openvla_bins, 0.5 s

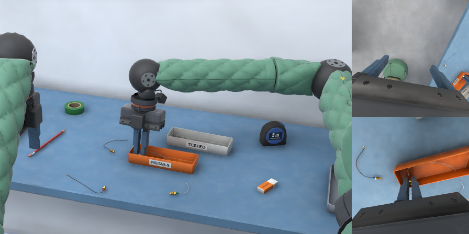R -96 92 1568, -9 95 30, 95 17 -26, 8. L -302 78 1142, -4 89 45, 23 -42 87, 110. Camera 819, 4 -89 -45

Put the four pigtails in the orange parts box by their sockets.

127 136 132 158 133 120 53 128 128 128 128 128 128 255
